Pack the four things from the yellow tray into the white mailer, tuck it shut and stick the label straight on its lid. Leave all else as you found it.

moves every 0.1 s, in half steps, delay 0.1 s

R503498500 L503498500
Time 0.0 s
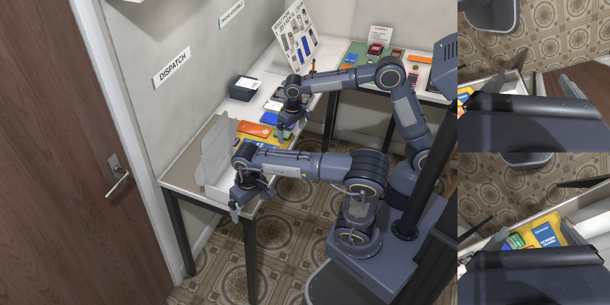C544 R545747525500600500425500434110e619669507 L500735425500600500425500434110e570660392

B502500504
B507502516
B514504532
B521505547
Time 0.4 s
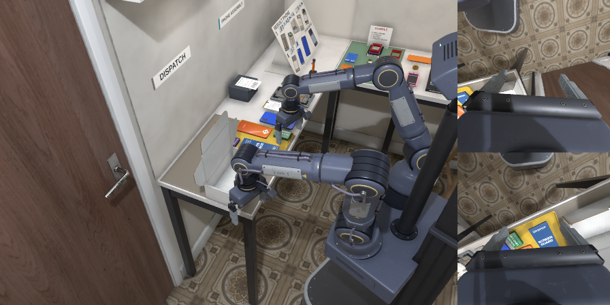C544 R539747523500600500428500431110e614669508 L499735421500600500428500431110e569660391

B526506559
B529508567
B531509573
B532509575
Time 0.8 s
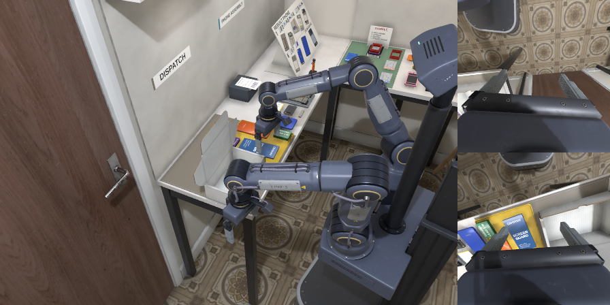C544 R518747513500600500439500420110e597670511 L494735407500600500440500420110e569660389

B531509571
B527508562
B521506549
B515504536
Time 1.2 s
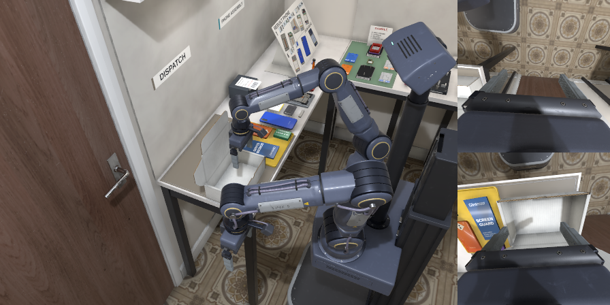C544 R493747495500600500457500410110e568669508 L492735386500600500457500409110e569660383

B509502521
hold
hold
hold
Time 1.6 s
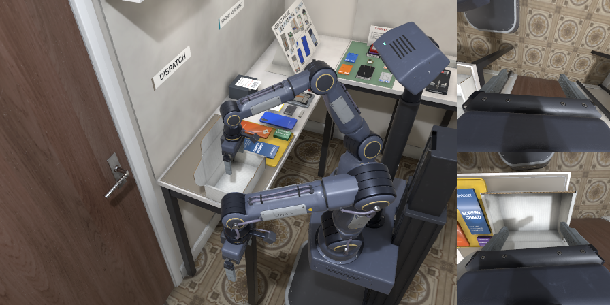C544 R489747491500600500461500408110e564669507 L492735382500600500461500408110e569660382

hold
hold
R513506526
R528514553500500500480
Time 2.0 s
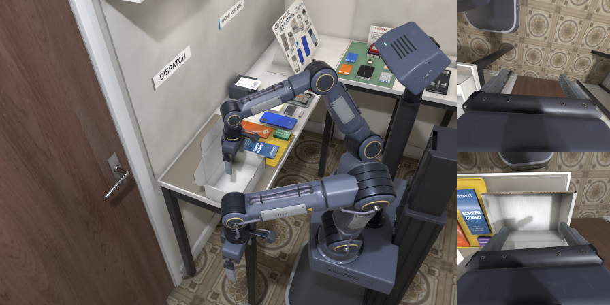C544 R490748492500600500461500408110e564669508 L492735382500600500461500408110e569660382

R538520579
R544518588
R548516595
R548512592
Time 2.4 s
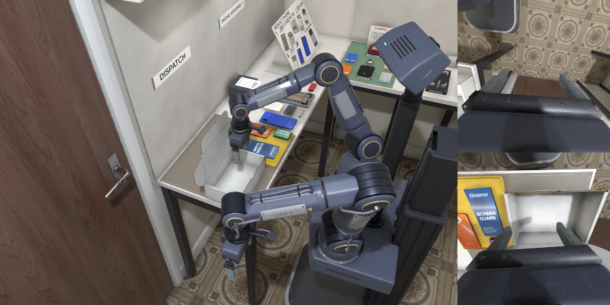C544 R497751507500600500461500408090e570667515 L492735382500600500461500408110e569660382

R545518592
R544528591
R542536586
R540540583
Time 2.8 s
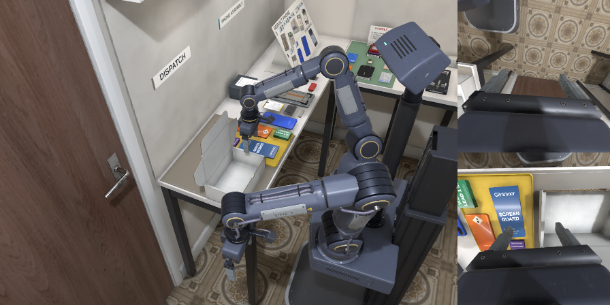C544 R506756526500600500461500408090e577665523 L492735382500600500461500408110e569660382

R536544573
R529546560
R519538537
R511528520
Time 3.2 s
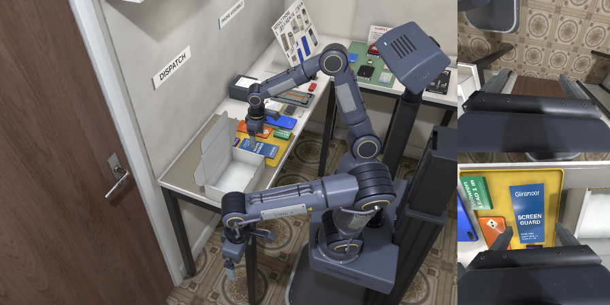C544 R512766541500600500461500408090e578667529 L492735382500600500461500408110e569660382

R505516506
hold
hold
hold
hold
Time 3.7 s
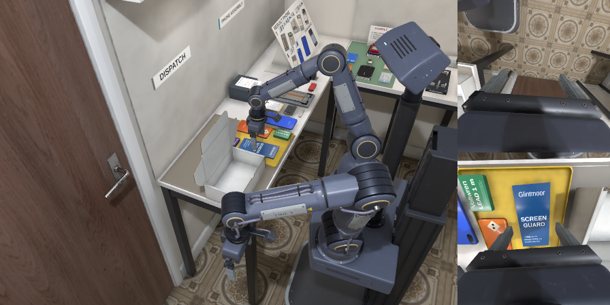C544 R513768542500600500461500408090e578667530 L492735382500600500461500408110e569660382

hold
hold
R503498500
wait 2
R503498500
hold
R503502500
R501518501
R501536501500502500500
R500542500
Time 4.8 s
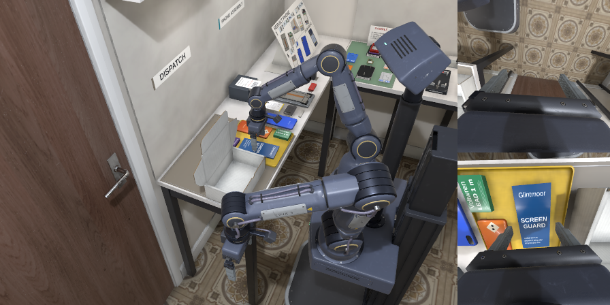C544 R513772542500600500460500408090e576668530 L492735382500600500461500408110e569660382

R500538500
R503530500
R503524500
R503514500
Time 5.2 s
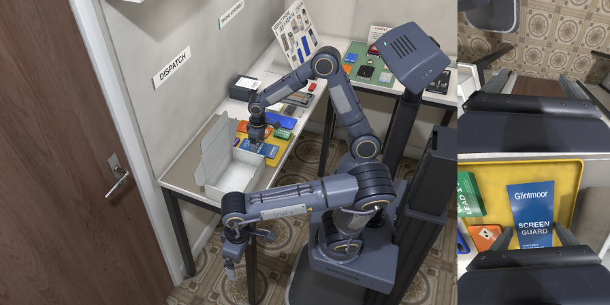C544 R513779542500600500460500408090e572670531 L492735382500600500461500408110e569660382

hold
hold
R501498501500500500497
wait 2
R501498499
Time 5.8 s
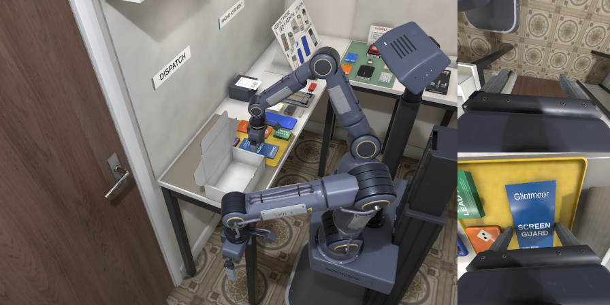C544 R513780542500600500460500408089e572671531 L492735382500600500461500408110e569660382

R501498499500500500497
hold
R503500500500500500497
hold
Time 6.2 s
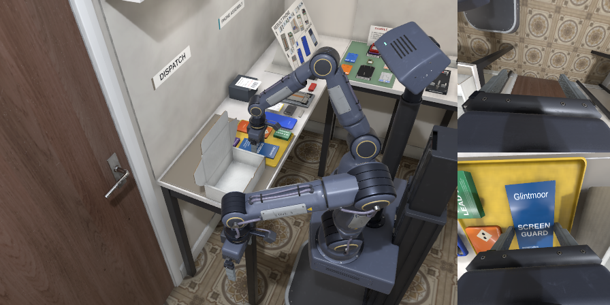C544 R513779542500600500460500408081e572670531 L492735382500600500461500408110e569660382

R501498501500500500497
hold
R500498500499500501497
R501500499
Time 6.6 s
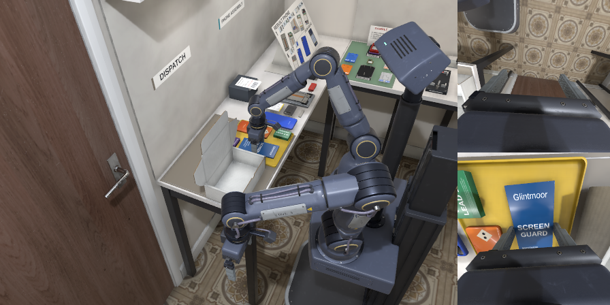C544 R513779542500600500460500408079e572671531 L492735382500600500461500408110e569660382

R503500500500500500497
hold
R503498500500500500497
hold
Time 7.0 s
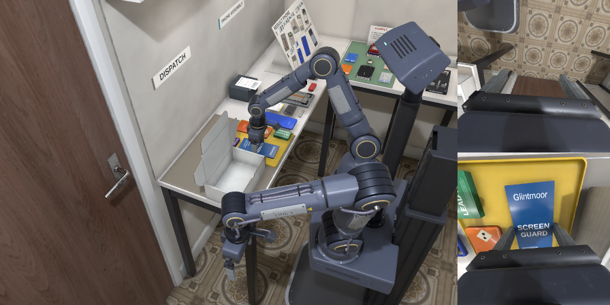C544 R513779542500600500460500408079e572671531 L492735382500600500461500408110e569660382

hold
R501482499
R501462499500498500500
R502436493501486501500
R505426487500474500500
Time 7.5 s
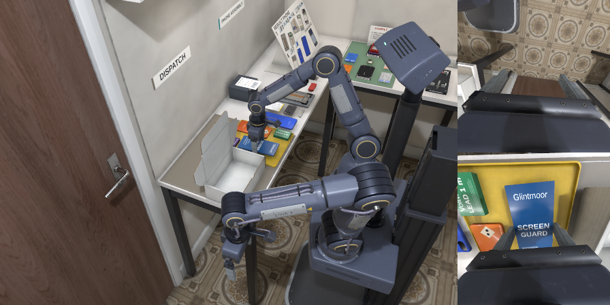C544 R513773542500600500463500407079e576668530 L492735382500600500461500408110e569660382

R505426476500466500500
R505438468500464500500
R507450461500462500500
R507460458500462500500
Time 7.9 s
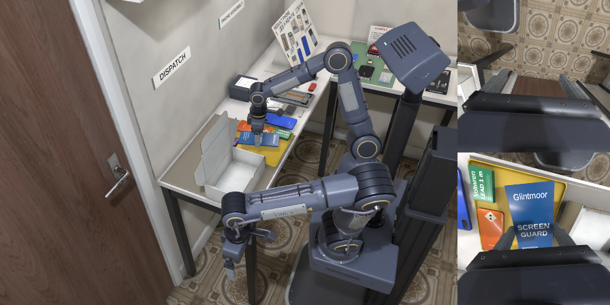C544 R514759535500600500488500401079e584665529 L492735382500600500461500408110e569660382

R504470455500462500500
R499476455500462500500
R496482455499462499500
R494488456500462500500
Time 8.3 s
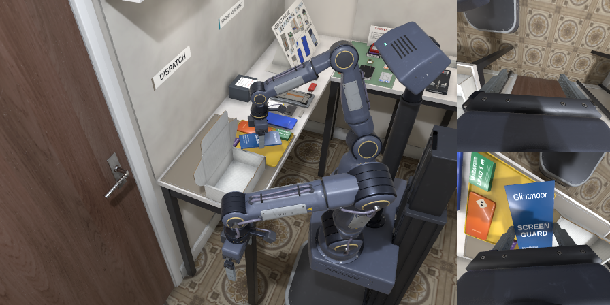C544 R514754526500600500516500401079e585664528 L492735382500600500461500408110e569660382

R492492456500462500500
R487494454500462500500
R480496455500464500500
R478498455499462501500
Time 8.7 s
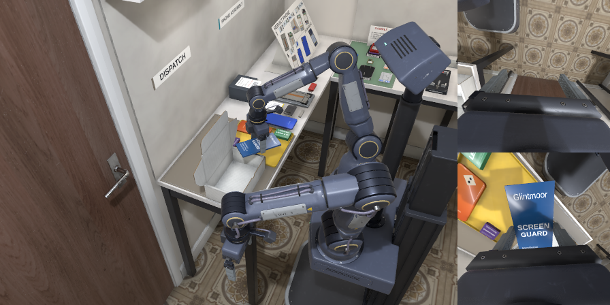C544 R511753517500600500542500409079e582664526 L492735382500600500461500408110e569660382

R473502454499462501500
R469504455500462500500
R463508452500462500500
R456510453500462500500
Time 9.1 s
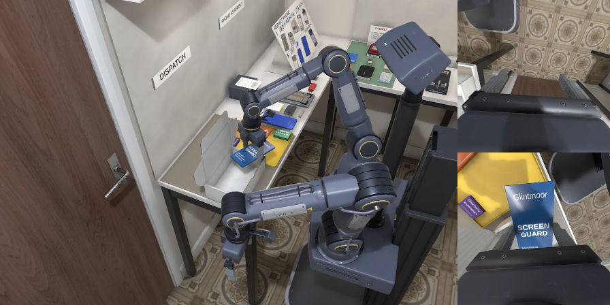C544 R504754507500600500565500424079e575666524 L492735382500600500461500408110e569660382

R449514452499462501500
R449516454499464501500
R453516459500466500500
R460512466500470500500
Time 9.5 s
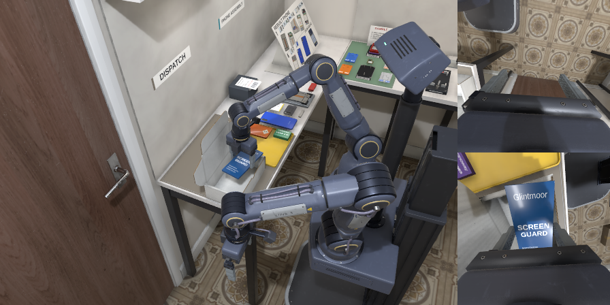C544 R493757497500600500583500444079e563672520 L492735382500600500461500408110e569660382

R477508481499478501500
R490502493499486501500
R497500500
R500498500501498501500
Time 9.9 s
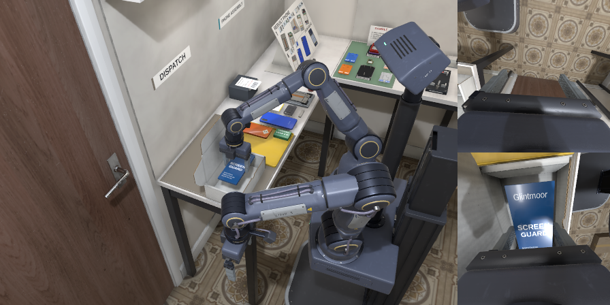C544 R490758495500600499589500454079e560674520 L492735382500600500461500408110e569660382

hold
R503498500
hold
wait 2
R503524500
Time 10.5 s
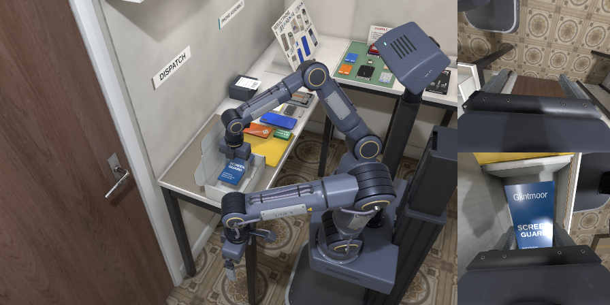C544 R490758494500600500589500454079e560674519 L492735382500600500461500408110e569660382

R501550499
R501568501500502500500
R501570501
R503562500
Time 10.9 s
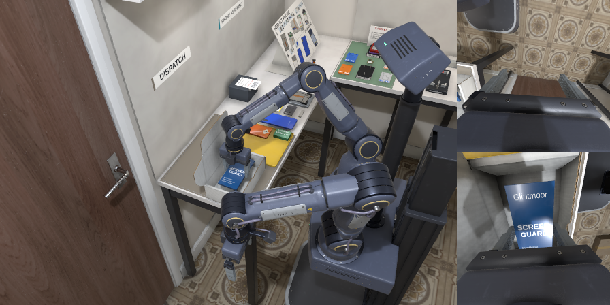C544 R489769494500600500589500453079e555678519 L492735382500600500461500408110e569660382

R503546500
R501532501
R503524500500500500510
R503512500
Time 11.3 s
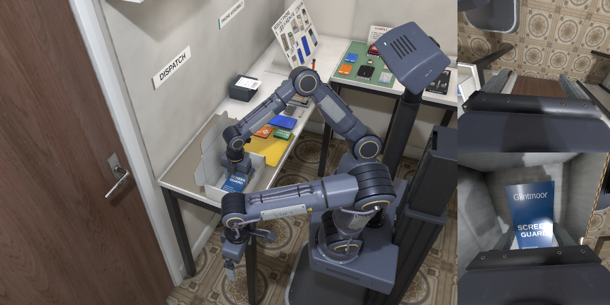C544 R489779494500600500588500453079e552681519 L492735382500600500461500408110e569660382

hold
hold
hold
hold
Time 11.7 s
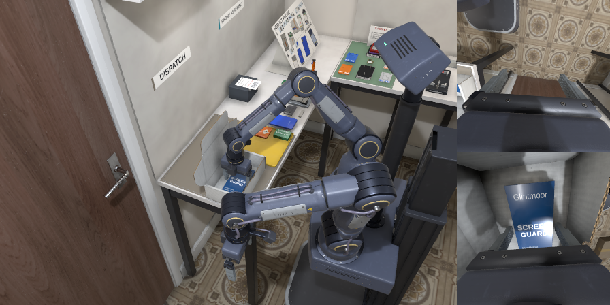C544 R489780494500600500588500453089e552681519 L492735382500600500461500408110e569660382

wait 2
R501480501
R503462503
R507446510500510500500
R512444522500522500500
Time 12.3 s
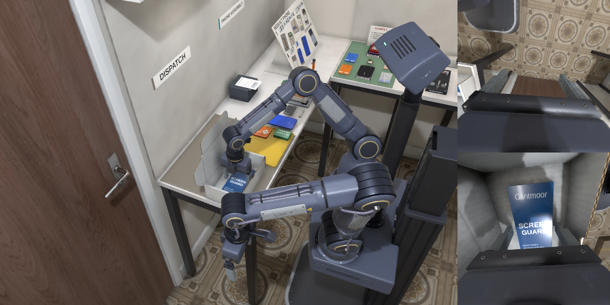C544 R490775495500600500588500453089e555678519 L492735382500600500461500408110e569660382

R519438537500532500500
R527438546500536500460
R534440554500540500460
R533450556500540500460
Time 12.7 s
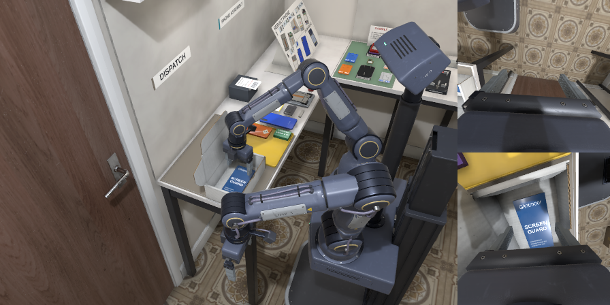C544 R494762502500600500575500434089e565672522 L492735382500600500461500408110e569660382

R535458561500540500500
R536464565500540500500
R537470566500540500471
R534478569500540500500
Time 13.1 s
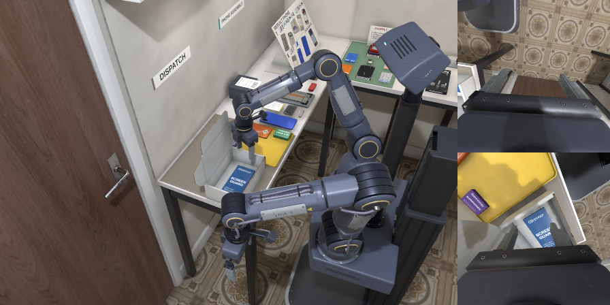C544 R500755513500600500556500417061e572668525 L492735382500600500461500408110e569660382

R531486572499540499500
R530492573500538500500
R530500579501540499500
R527506576500540500500
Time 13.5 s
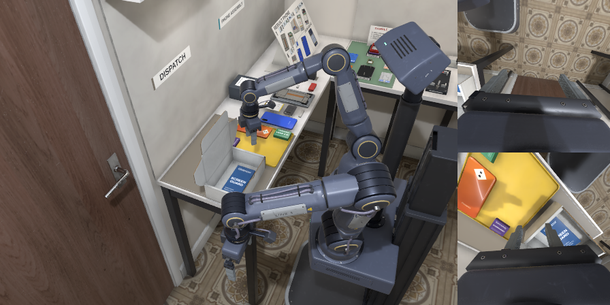C544 R507751530500600500527500404046e581666529 L492735382500600500461500408110e569660382

R523512580500540500500
R517516580500538500500
R513522581500540500500
R510530584500540500500
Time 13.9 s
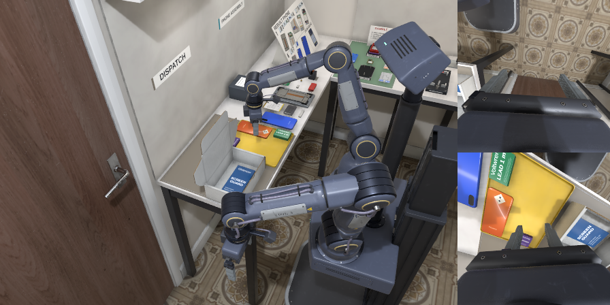C544 R511754547500600499498499400046e582667533 L492735382500600500461500408110e569660382

R506534582501540499500
R501540584501540499500
R497540576501536501500
R493540569501532501500
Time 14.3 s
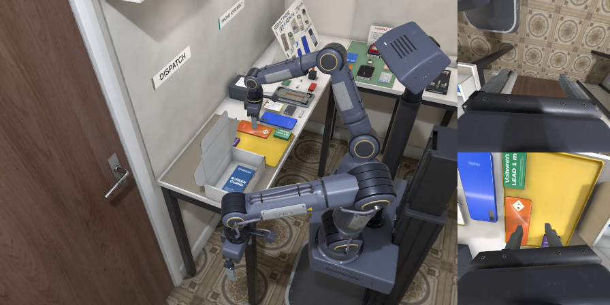C544 R511761562501600500473500404046e578670536 L492735382500600500461500408110e569660382

R493530551501524501500
R493522534500516500500
R498510515500508500500
hold
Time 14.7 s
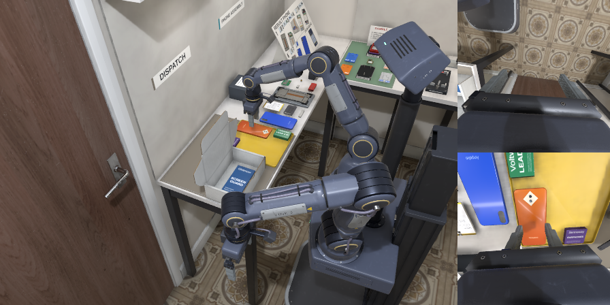C544 R509768574500600500455500411046e572676541 L492735382500600500461500408110e569660382

hold
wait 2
R500516500
R501534501
R501540501
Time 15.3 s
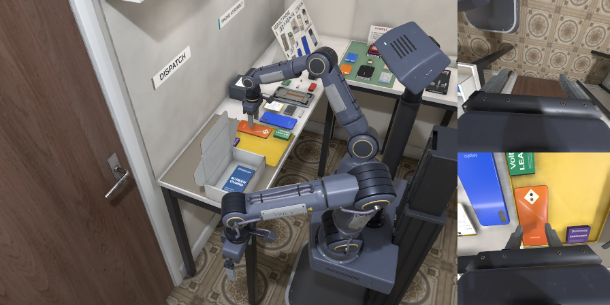C544 R509771574500600500454500411046e570677541 L492735382500600500461500408110e569660382

R503532500
R501524499
R501518499
R497508494
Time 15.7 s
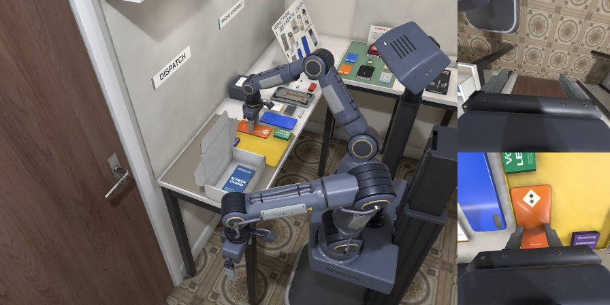C544 R510777574500600500455500411046e569679542 L492735382500600500461500408110e569660382

R493502487
R492504483
R494502481500502500500
R495502483
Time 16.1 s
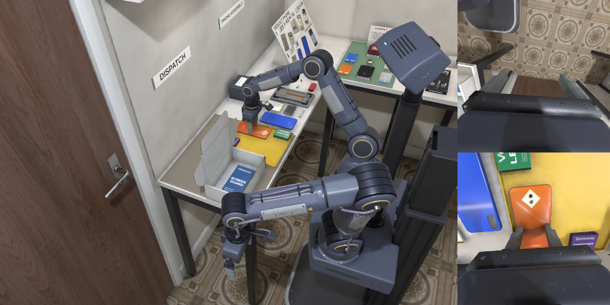C544 R508777572500600500454500411046e568678541 L492735382500600500461500408110e569660382

R496502484500500500500
R499502490
hold
hold
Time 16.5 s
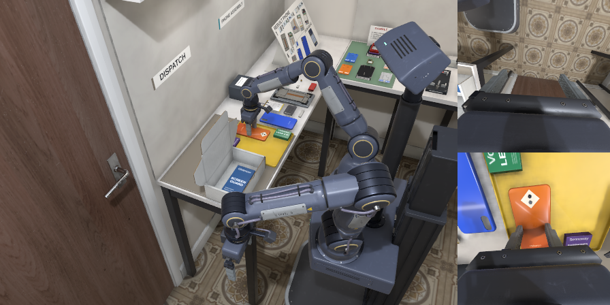C544 R507777569500600500454500411046e568678540 L492735382500600500461500408110e569660382

R500494500500500500533
R501486501500498500537
R501484501
hold
hold
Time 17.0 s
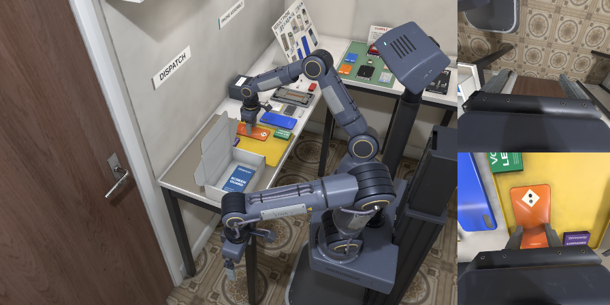C544 R507776569500600500455500411047e568678540 L492735382500600500461500408110e569660382

hold
hold
R500500500
R500508500
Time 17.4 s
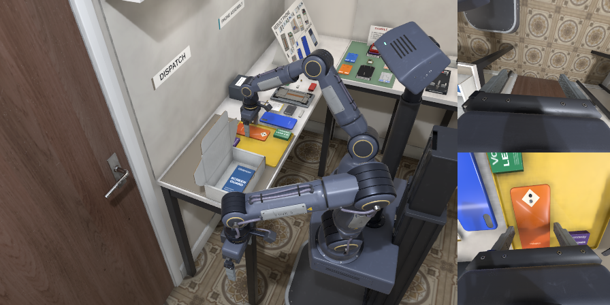C544 R507776569500600500455500411083e568678540 L492735382500600500461500408110e569660382

R501518499
R503520500
R503514500
hold
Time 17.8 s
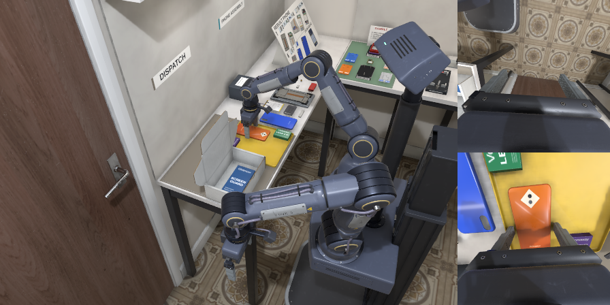C544 R507779569500600500455500411083e567679541 L492735382500600500461500408110e569660382

hold
hold
R503500500500500500494
hold
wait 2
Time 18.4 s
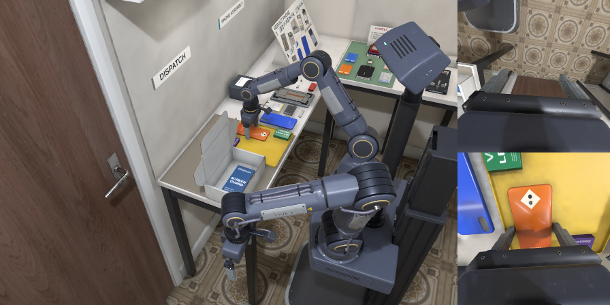C544 R507780569500600500455500411082e567679541 L492735382500600500461500408110e569660382

R500498500500500500494
hold
R501498499500500500494
hold
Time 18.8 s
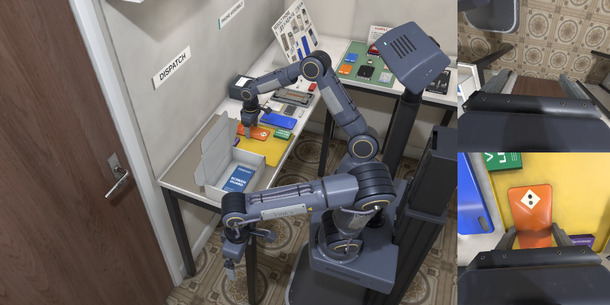C544 R507780569500600500455500411074e567679541 L492735382500600500461500408110e569660382

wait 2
R501480501
R501464499
R509454489500492500500
R518456475500482500500
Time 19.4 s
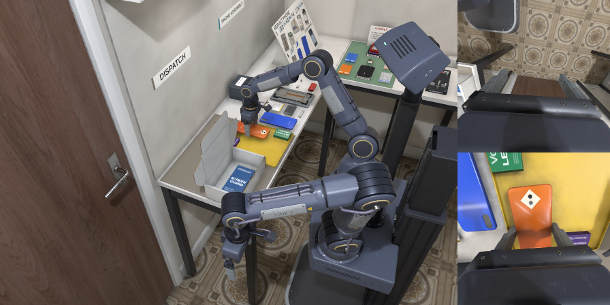C544 R507774569500600500457500410074e569677540 L492735382500600500461500408110e569660382

R525454463500470500500
R530448453500464500500
R527448447500460500500
R525452444500460500500
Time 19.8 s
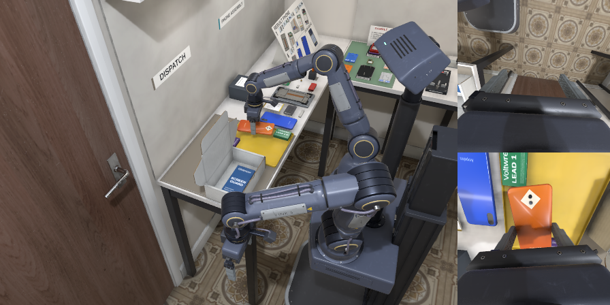C544 R513764560500600500480500402074e578670536 L492735382500600500461500408110e569660382

R522456444499460499500
R518458443499460499500
R512460440500458500500
R508464438499460501500
